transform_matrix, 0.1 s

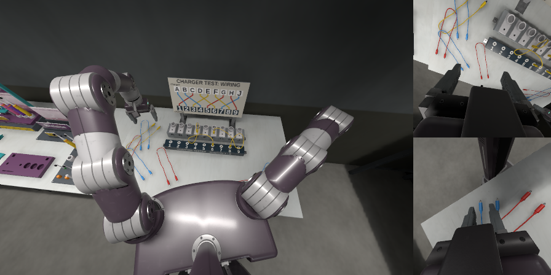R 98 -339 86, -44 28 -86, 58 81 -4, 32. L 519 230 335, 0 0 -100, 0 -100 0, 94. Base. Camera 11 -12 905, 52 -8 -85, -15 -99 0
right matrix: -0.683 0.585 -0.438 0.098 0.517 0.810 0.277 -0.339 0.517 -0.037 -0.855 0.086; gripper: 0.032
left matrix: 1.000 0.000 -0.002 0.519 0.000 -1.000 0.000 0.230 -0.002 0.000 -1.000 0.335; gripper: 0.094
base: 0.000 0.000 0.000

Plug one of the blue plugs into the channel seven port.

right matrix: -0.638 0.661 -0.395 0.085 0.563 0.750 0.347 -0.346 0.526 -0.001 -0.851 0.060
left matrix: 1.000 0.000 -0.002 0.519 0.000 -1.000 0.000 0.229 -0.002 0.000 -1.000 0.335
